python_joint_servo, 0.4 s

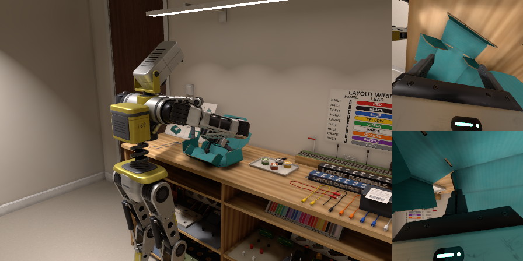R joints 70 34 -101 110 15 -88 99, 511 -156 75, 75 -26 -61, 24 96 -10, 2. L joints 84 23 -88 85 88 -89 -15, 471 70 130, -6 -4 -100, 97 23 -6, 104. Torso joints 470. Base. Camera -851 -1157 647, 70 66 -26, 68 -73 -1
right.servo_j([1.217, 0.595, -1.758, 1.917, 0.253, -1.543, 1.734])
right.gripper.move(0.002)
left.servo_j([1.459, 0.408, -1.528, 1.492, 1.535, -1.555, -0.255])
left.gripper.move(0.104)
torso.move(0.470)
base.move(0.000, 0.000, 0.000)

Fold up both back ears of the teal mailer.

right.servo_j([1.167, 0.574, -1.808, 1.930, 0.077, -1.611, 1.830])
right.gripper.move(0.000)
left.servo_j([1.442, 0.393, -1.550, 1.544, 1.512, -1.568, -0.457])
left.gripper.move(0.110)
